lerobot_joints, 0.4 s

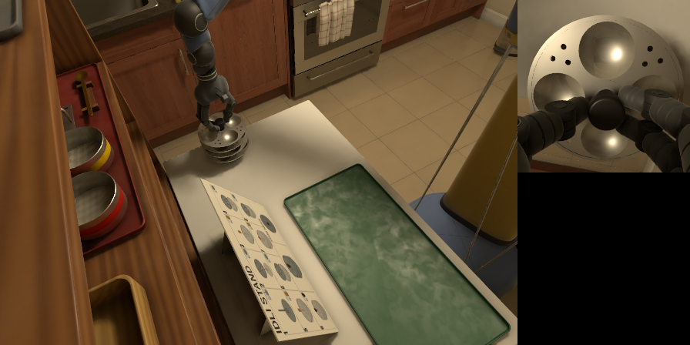R joints 74 73 -96 81 -68 -2 103, 662 -739 150, 0 -1 -100, 100 -8 0, 24, tips 0 -24 176, 15 23 178, -15 22 178. Torso joints 890. Camera 1028 28 912, -33 -52 -79, -76 64 -11
{"j1.pos": 73.7, "j2.pos": 72.7, "j3.pos": -95.9, "j4.pos": 81.4, "j5.pos": -67.8, "j6.pos": -2.4, "j7.pos": 103.1, "grip.pos": 16, "thumb_x.pos": 0.0, "thumb_y.pos": -23.9, "thumb_z.pos": 176.2, "index_x.pos": 15.2, "index_y.pos": 23.0, "index_z.pos": 177.9, "middle_x.pos": -15.2, "middle_y.pos": 21.9, "middle_z.pos": 178.4, "t1.pos": 889.7}

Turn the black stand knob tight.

{"j1.pos": 73.7, "j2.pos": 72.7, "j3.pos": -95.8, "j4.pos": 81.4, "j5.pos": -68.0, "j6.pos": -2.3, "j7.pos": 103.6, "grip.pos": 23, "thumb_x.pos": 0.0, "thumb_y.pos": -31.4, "thumb_z.pos": 176.5, "index_x.pos": 15.2, "index_y.pos": 30.2, "index_z.pos": 178.1, "middle_x.pos": -15.2, "middle_y.pos": 30.3, "middle_z.pos": 178.7, "t1.pos": 889.7}
